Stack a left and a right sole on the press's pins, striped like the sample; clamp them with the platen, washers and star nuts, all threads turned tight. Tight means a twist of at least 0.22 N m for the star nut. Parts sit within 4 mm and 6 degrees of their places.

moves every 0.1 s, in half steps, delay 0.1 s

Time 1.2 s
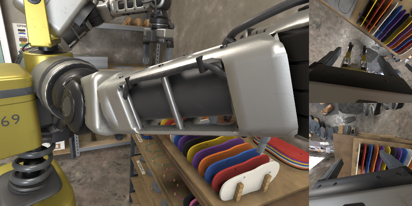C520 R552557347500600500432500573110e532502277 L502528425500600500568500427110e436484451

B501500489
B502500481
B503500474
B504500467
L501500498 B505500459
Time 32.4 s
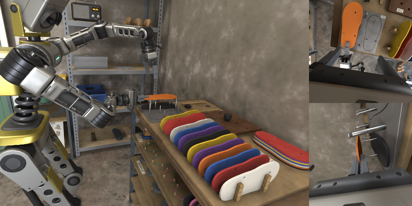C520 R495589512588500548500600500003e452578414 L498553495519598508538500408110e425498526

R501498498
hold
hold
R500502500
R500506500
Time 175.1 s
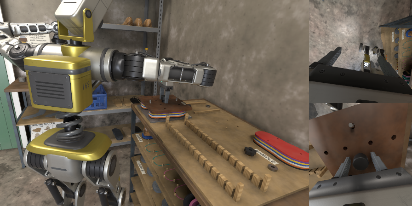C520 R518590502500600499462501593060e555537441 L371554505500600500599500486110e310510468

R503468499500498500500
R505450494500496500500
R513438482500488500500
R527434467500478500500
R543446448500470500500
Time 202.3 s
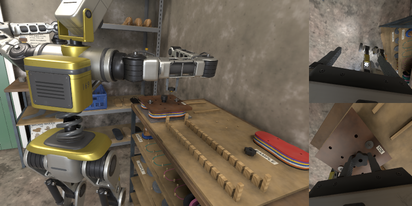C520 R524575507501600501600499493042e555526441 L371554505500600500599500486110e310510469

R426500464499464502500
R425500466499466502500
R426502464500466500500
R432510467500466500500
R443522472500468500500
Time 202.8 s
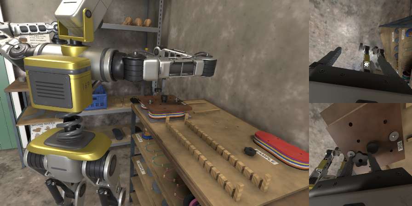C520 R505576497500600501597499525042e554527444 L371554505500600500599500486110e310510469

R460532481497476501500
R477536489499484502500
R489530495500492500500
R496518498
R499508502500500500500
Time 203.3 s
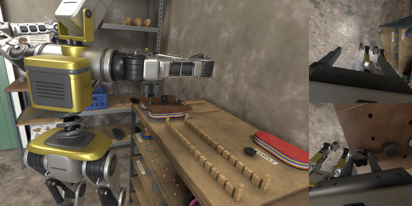C520 R498583494500600500592500538042e553529447 L371554505500600500599500486110e310510469

hold
R502500501
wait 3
R500500500
R500502500
R499504502
R499506502
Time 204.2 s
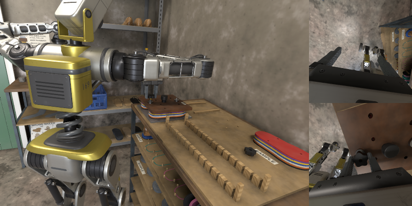C520 R499584494500600500593500538042e553530447 L371554505500600500599500486110e310510468

R499508502
R499508502
R500508500
R500506500
hold
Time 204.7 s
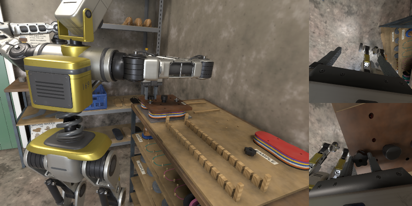C520 R499586495500600500593500538042e553531447 L371554505500600500599500486110e310510468

hold
hold
R499500502502546501500
R499500502502592501500e500496500
R499500502500610500500
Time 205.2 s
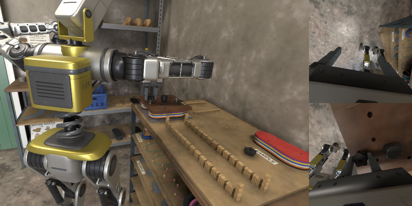C520 R499586495500600500599500516042e553530447 L371554505500600500599500486110e310510469

R499500502502610501500
R499500502502612501500
R499500502500612500500e501494503
R499500502500612500500
R497500501502612501500
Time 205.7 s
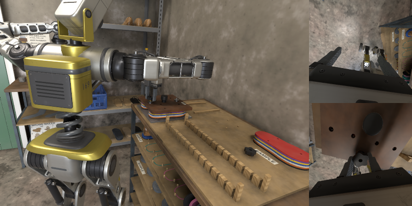C520 R499587495500600500565500424042e553530447 L371554505500600500599500486110e310510468

R497500501500612500500
R497500501500612500500
R497500501502612501500
R499500502500612500500e503496499
R499500502500612500500
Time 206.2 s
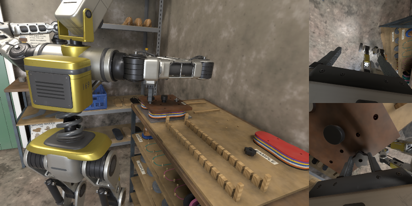C520 R499587494500600500467500405042e553530447 L371554505500600500599500486110e310510468

R498500504502612501500
R498500504502612501500
R498500504500612500500
R498500504502612501500e499496502
R498500504502612501500
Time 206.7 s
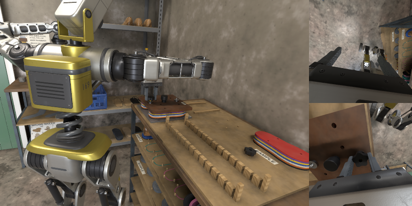C520 R499587494500600500402500480042e553531447 L371554505500600500599500486110e310510468

R498500504502612501500
R498500504502612501500
R499500502502612501500
R499500502502612501500e500496500
R499500502500612500500
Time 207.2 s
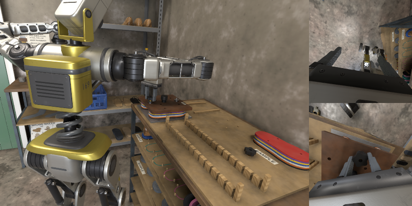C520 R498587494500600500433500574042e553531447 L371554505500600500599500486110e310510468

R499500502500612500500
R499500502502612501500
R499500502502606501500
R499500502500576500500e503494499
R499500502500534500512
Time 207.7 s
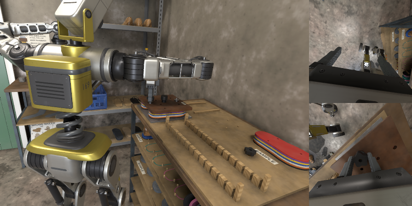C520 R498587494500600500525500597042e553531447 L371554505500600500599500486110e310510468

R499500502500472500500
R500500500500418500500
R501500498500394500500
R501500498500390500500
R500500500500390500500
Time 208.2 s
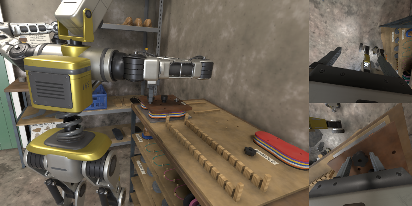C520 R498587495500600500484500599054e553531447 L371554505500600500599500486110e310510469

R500500500500388500500e499496502
R500500500500388500500
R500500500500390500500
R500500500500390500500
R500500500500390500500e499496502
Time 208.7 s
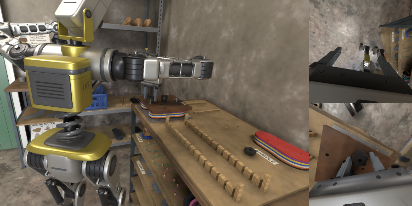C520 R498587495500600500404500528054e553531447 L371554505500600500599500486110e310510469

R500500500500390500500
R500500500500388500500
R500500500501388498500
R502500501501390498500e499498502
R500500500500390500500
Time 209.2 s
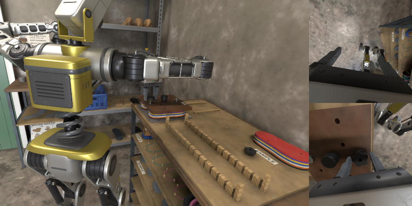C520 R498587495500600500426500432054e553531447 L371554505500600500599500486110e310510468

R500500500500390500500
R500500500500390500500e503494499
R500500500500388500500
R500500500500388500500
R500500500500390500500
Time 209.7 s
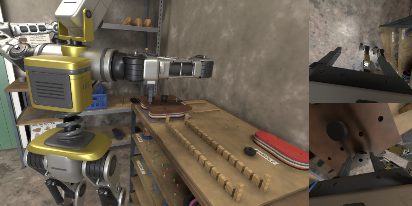C520 R498587495500600500520500402054e553530447 L371554505500600500599500486110e310510468

R500500500500390500500
R500500500500390500500
R500500500500390500500e503494499
R500500500501388498500
R500500500501388498500
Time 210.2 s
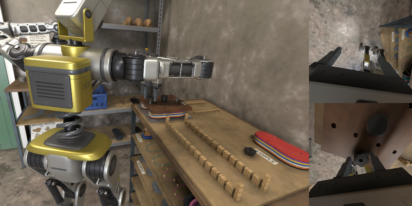C520 R498587495500600500594500465054e553530447 L371554505500600500599500486110e310510469

R500500500500390500500
R500500500500390500500
R500500500500396500500e504496497
R500500500500434500500
hold
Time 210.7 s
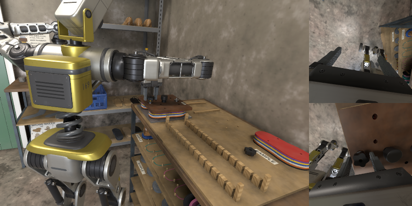C520 R498587495500600500581500558054e553530447 L371554505500600500599500486110e310510469

hold
R500500500500500500500
hold
R500500500500508500460
R500500500500546500460
R500500500500586500460
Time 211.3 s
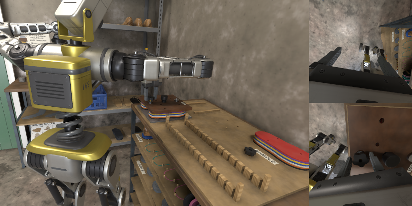C520 R498587495500600500583500556042e553530447 L371554505500600500599500486110e310510468

R500500500500604500490
R500500500500608500490e503496499
R500500500500610500490
R498500499500610500500
R498500499500608500500
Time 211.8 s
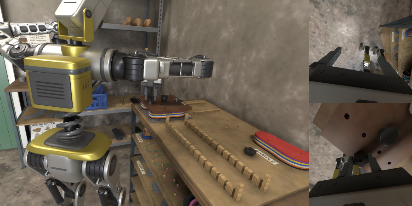C520 R499587495500600500593500464042e553530447 L371554505500600500599500486110e310510469

R498500499502608501500
R497500501502608501500e499496502
R497500501499610502500
R497500501501610503500
R497500501502608501500
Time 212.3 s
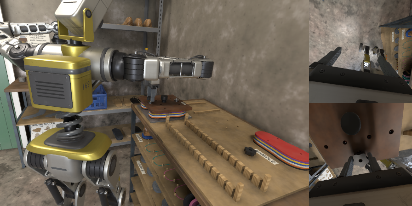C520 R499587494500600500519500402042e553530447 L371554505500600500599500486110e310510468

R497500501502608501500
R496500503502610501500e502494501
R496500503502610501500
R496500503502608501500
R498500504502608501500
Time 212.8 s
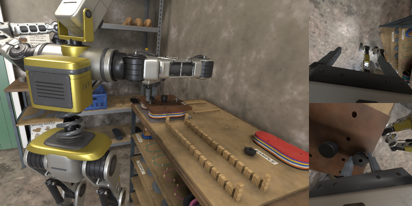C520 R499587494500600500435500424042e553530447 L371554505500600500599500486110e310510468

R498500504502610501500
R498500504502610501500
R498500504502610501500e499496502
R498500504502608501500
R500500504502608501500
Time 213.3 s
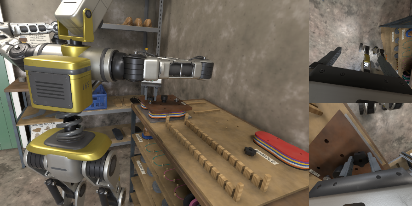C520 R499587494500600500403500525042e553530447 L371554505500600500599500486110e310510468

R500500504500610500500
R500500504501610498500
R500500504501610498500e502496501
R501500503500610500500
R501500503500610500500
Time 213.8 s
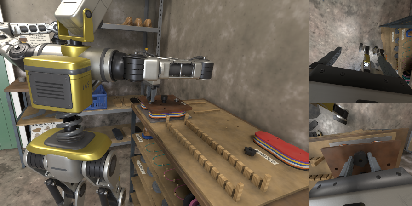C520 R498587494500600500470500595042e553531447 L371554505500600500599500486110e310510469

R501500503500602500500
R501500503500574500500
R501500503500534500512
R502500501501472498500
R500500500500418500500e499494502
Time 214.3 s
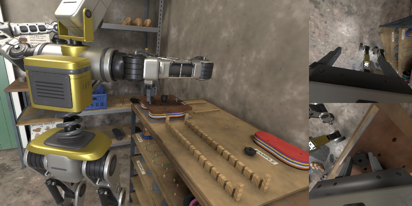C520 R498587495500600500530500595054e553531447 L371554505500600500599500486110e310510468

R498500499500394500500
R500500500500390500500
R500500500500388500500
R500500500500388500500
R501500498501390498500e499494502
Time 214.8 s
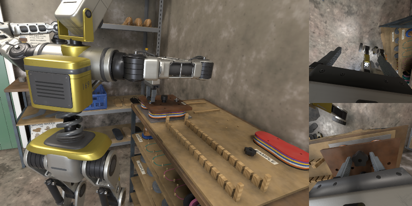C520 R498587495500600500446500584054e553531447 L371554505500600500599500486110e310510468

R501500498501390498500
R500500500500390500500
R500502500498390499500
R500500500500388500500
R500500500500388500500e500498500
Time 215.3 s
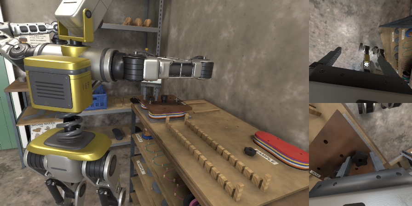C520 R498587495500600500400500498054e553531447 L371554505500600500599500486110e310510468

R500500500500390500500
R499500502500390500500
R500500500501390498500
R500500500501388498500e502492501
R500500500500388500500
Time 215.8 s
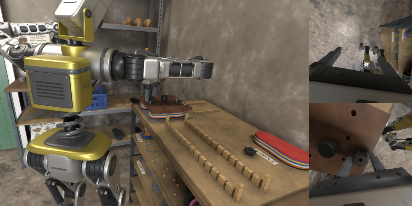C520 R498587495500600500459500409054e553530447 L371554505500600500599500486110e310510468

R500498500500390500500
R500500500500390500500
R500500500500390500500
R500500500500390500500
R500500500500390500500e502492501
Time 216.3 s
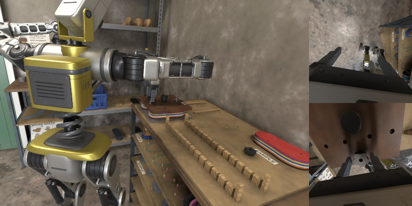C520 R498587495500600500557500418054e553531447 L371554505500600500599500486110e310510468

R500500500501388498500
R500500500501388498500
R500500500500390500500
R500500500500390500500
R500500500500390500500
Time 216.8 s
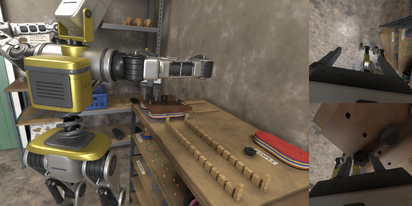C520 R498587495500600500600500506054e553530447 L371554505500600500599500486110e310510469

R500500500500396500500
R500500500500434500500e502492501
R500500500500476500500
R500500500
hold
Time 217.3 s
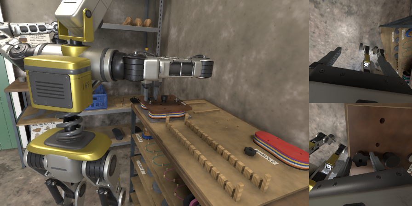C520 R498587495500600500579500562054e553530447 L371554505500600500599500486110e310510469

R500500500500508500460
R500500500500546500460
R500500500500586500460
R500502500500604500490
R500502500500608500490
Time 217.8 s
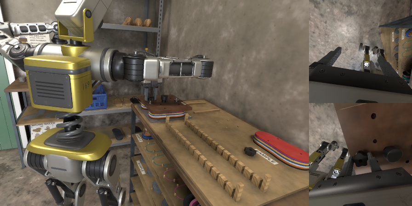C520 R499587495500600500597500524042e553530447 L371554505500600500599500486110e310510469

R500502500499610502490
R498502499499610502500e502494501
R498502499500608500500
R498502499500608500500
R497502501501610503500
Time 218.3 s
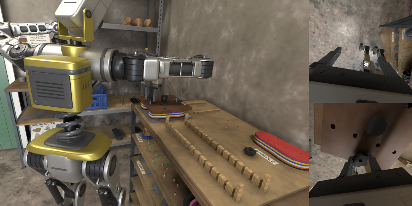C520 R499587495501600500572500431042e553530447 L371554505500600500599500486110e310510469

R497502501502610501500
R497502501500608500500
R497502501501608503500
R496502503502610501500e499498502
R496502503502610501500
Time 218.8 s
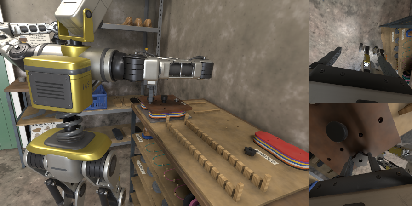C520 R499587494500600500480500402042e553531447 L371554505500600500599500486110e310510469

R496502503502608501500
R496502503502608501500
R496502503502610501500e503496499
R498502504502610501500
R498502504502610501500
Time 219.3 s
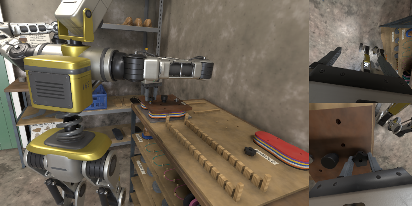C520 R499587494500600499406500465042e553531447 L371554505500600500599500486110e310510468

R498502504502610501500
R498502504502608501500
R500502504502608501500e500496500
R500502504503610499500
R500502504503610499500
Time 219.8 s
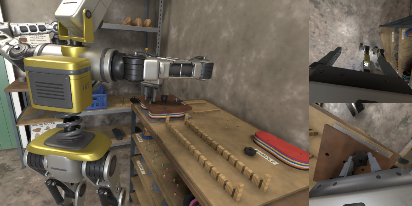C520 R498587494500600499421500561042e553531447 L371554505500600500599500486110e310510469

R500502504500610500500
R501502503500610500500
R501502503500608500500
R501502503500602500500e499496502
R501502503500574500500
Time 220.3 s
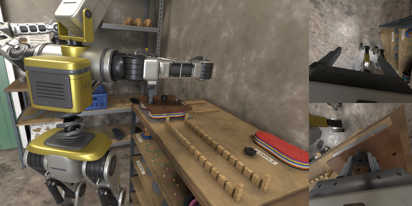C520 R498587494500600500509500600042e553531447 L371554505500600500599500486110e310510469

R502500501500534500512
R502500501500472500500
R500500500500420500500
R500500500501394498500
R500500500501388498500
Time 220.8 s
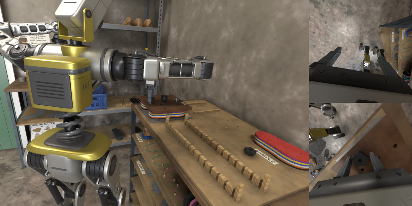C520 R498587495500600500495500600054e553531447 L371554505500600500599500486110e310510468

R500500500500388500500e499494502
R500500500500390500500
R500500500500390500500
R500502500500390500500
R500500500500390500500
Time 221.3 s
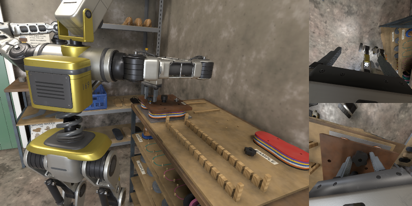C520 R498587495500600500412500547054e553531447 L371554505500600500599500486110e310510468

R500500500500390500500e499494502
R500500500500388500500
R499500502501388498500
R500500500501390498500
R500500500500390500500
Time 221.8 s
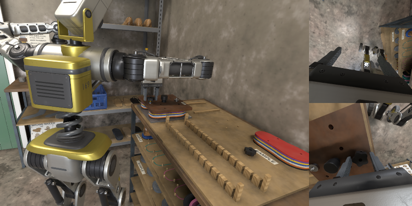C520 R498587495500600500414500449054e553531447 L371554505500600500599500486110e310510469

R500500500500390500500e499496502
R500500500500388500500
R500500500500388500500
R500500500501390498500
R500500500501390498500
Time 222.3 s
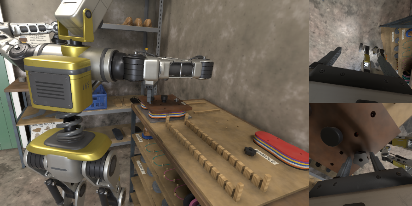C520 R498587495500600500499500400054e553531447 L371554505500600500599500486110e310510468

R500500500500390500500e499494502
R500500500500390500500
R500500500500388500500
R500500500500388500500
R500500500500390500500
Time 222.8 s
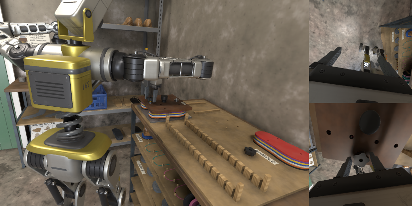C520 R498587495500600500585500448054e553531447 L371554505500600500599500486110e310510468

R500500500501390498500e502494501
R500500500501390498500
R500500500500390500500
R500500500500396500500
R500500500500434500500
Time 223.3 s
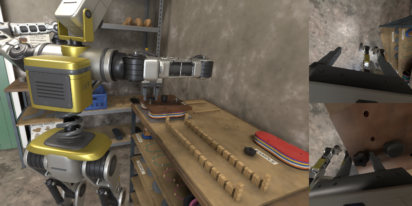C520 R498587495500600500589500545054e553530447 L371554505500600500599500486110e310510468

R500500500500476500500
hold
hold
R500500500500546500460
R500500500500590500460e502494501
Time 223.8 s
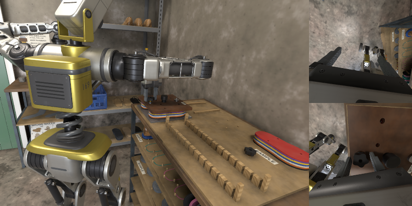C520 R498587495500600500581500559054e553531447 L371554505500600500599500486110e310510468

R500500500500608500460
R500500500500608500490
R498500499499608502490
R498500499499610502490
R498500499500610500500
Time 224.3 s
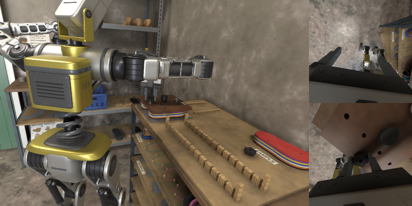C520 R499587495500600500597500474043e553530447 L371554505500600500599500486110e310510469

R498500499500608500500e499498502
R498500499502608501500
R496500500502610501500
R496500500502610501500
R496500500502608501500e499498502
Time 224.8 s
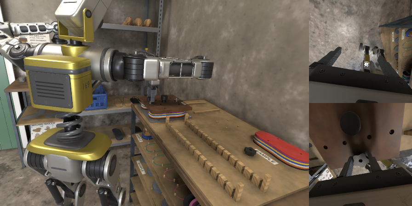C520 R499588495501600500519500402043e553531447 L371554505500600500599500486110e310510469

R496500503502608501500
R496500503502610501500
R496500503502610501500
R496500503502608501500e499496502
R496500503502608501500
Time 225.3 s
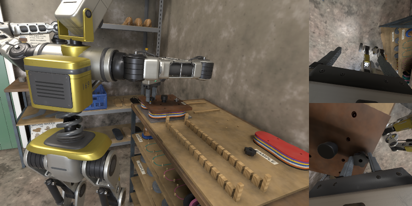C520 R499588494500600500427500432043e553531447 L371554505500600500599500486110e310510468

R498500504502610501500
R497500505502610501500
R497500505502608501500
R498500504502608501500e499496502
R500500504502610501500
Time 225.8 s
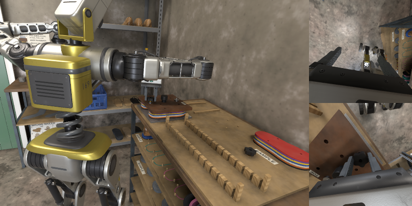C520 R498588494500600499403500525043e553531447 L371554505500600500599500486110e310510468

R500500504502610501500
R500500504502610501500
R500500504502610501500
R501500503500610500500e499496502
R501500503500608500500
